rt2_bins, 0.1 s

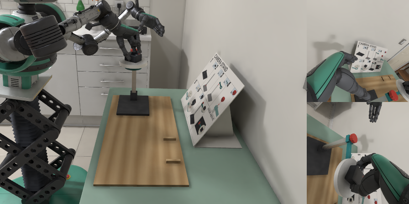R 474 -59 290, 39 -24 -89, 54 84 1, 42, tips 15 17 124, 24 74 125, 6 74 125, -10 41 57, -21 40 52. L 555 263 330, -2 -89 -46, -100 0 5, 96, tips 15 12 123, 21 -106 124, 4 -106 125, -13 -107 122, -28 -104 102. Base. Camera 508 -1166 622, 5 90 -44, 100 -3 5

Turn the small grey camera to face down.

0 128 129 128 128 128 105 183 128 128 128 128 128 128 128 128 128 128 129 127 128 128 128 128 128 128 128 128 128 0 128 128 128 128 128 128 128 128 128 128 128 128 128 128 128 128 128 128
